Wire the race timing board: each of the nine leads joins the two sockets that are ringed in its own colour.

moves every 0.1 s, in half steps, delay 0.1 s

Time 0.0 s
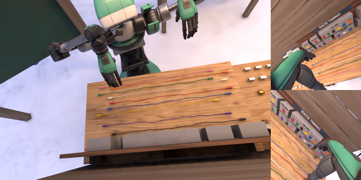C567 R445659333500600500528500404096t515488623i521606624m504606625r487607622l472604602e361648369 L529650383500600500473500596096t515512623i521394624m504394625r487393622l472396602e559661453

hold
Lm500502500
Li498500500m500519499r500511501l500502501
Li496500500m500544485r500542494l502524507
Li495500500m502555462r502563467l506554496
Lm502541456r503551448l507561468
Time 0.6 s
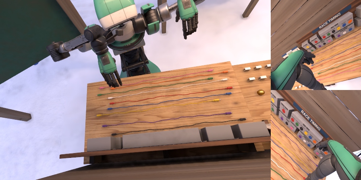C567 R445659333500600500528500404096t515488623i521606624m504606625r487607622l472604602e361648369 L529650383500600500473500596086t515512623i518395624m504427618r487422620l473410608e559661453

Li498500500m502518469l504538454
Ll502511463
Lm500501493l500500484
Lr500500495l501500494
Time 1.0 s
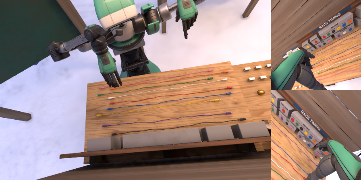C567 R445659333500600500528500404096t515488623i521606624m504606625r487607622l472604602e361648369 L529650383500600500473500596072t515512623i516395624m506456579r490460571l479461563e559661453

Rm500498500
Ri498500500m500481499r500489501l500498501 Lr500499497
Ri496500500m500456485r500458494l502476507
Ri495500500m502445462r502437467l506446496
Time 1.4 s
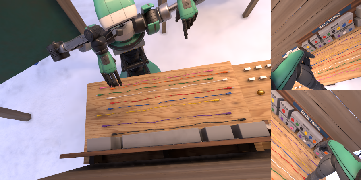C567 R445659333500600500528500404096t515488623i520606624m504594625r487600622l472602603e361648369 L529650383500600500473500596072t515512623i516394624m506457575r490460567l479461559e559661453

Rm502459456r503449447l507439468
Ri498500500m502482469r502476456l505461455
Rr501496479l501489465
Rm500499493l500501483
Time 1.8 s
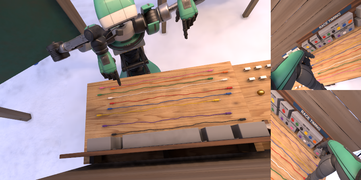C567 R445659333500600500528500404071t515488623i516604624m506544580r490539572l479538570e361648369 L529650383500600500473500596072t515512623i516394624m506457575r490460567l479461559e559661453

Rr500500498
R499494502r500501496l501500497 L499494502
R500480504e504496493 L498482503e502494485
R499464506498500499500r500500498e506486490 L497464505498500499500e504484477
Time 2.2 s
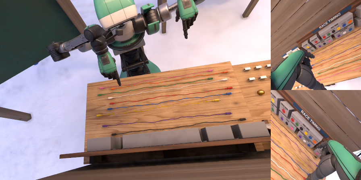C567 R444658333500600500528500404072t515488623i516605624m506544575r490540568l479539560e361648369 L529649383500600500473500596072t515512623i516394624m506457575r490460567l479461559e559661452

R500450504r500500499e506472494 L497452505e503470479
R498444503e510464499 L499444506e498460480
R498444503e511462502 L498444503e495460481
R500452500e507462504 L500452500e495462485
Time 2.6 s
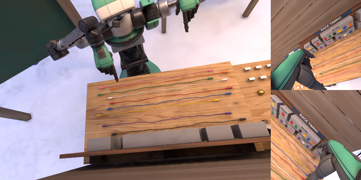C567 R444647334501600499528499404072t515488623i516605624m506543575r490540566l479539560e363643368 L528639384500600499473501596072t515512623i516394624m506457575r490460567l479461559e559656448

R501458498e504462505 L500458496e497464493
R501460498e504462505 L501460498e498462499
R500456500e504460505 L500456500e496458502
R500456500e503460507 L500456500e496458502
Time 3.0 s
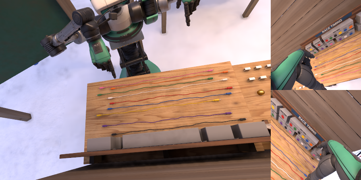C567 R444639334500600500528500404072t515488623i516605624m506543575r490540566l479539560e364635369 L528631383500600499473501596072t515512623i516394624m506457575r490460567l479461559e558647446

R500462500e503462507 L499460497e497462501
R500464496e504466505 L500462496e497464501
R500466496e505468503 L500464496e497464501
R500470496e503470502 L502468497e499466502
